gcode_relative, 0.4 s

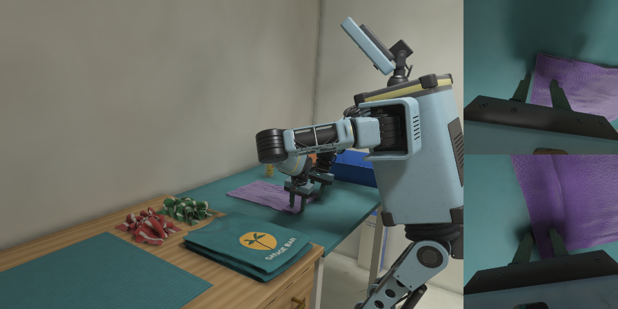R 388 -64 817, 12 18 -98, 99 -1 12, 36. L 384 103 819, 12 -20 -97, 99 1 12, 38. Base. Camera -267 1374 1381, 60 -76 -24, -78 -62 2

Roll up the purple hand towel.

T1 G91 G1 X6.0 Y-0.9 Z-0.3 A0.1 B-1.4 C0.0 S19.7
T2 G91 G1 X5.5 Y0.5 Z0.1 A0.0 B-1.2 C0.0 S19.5
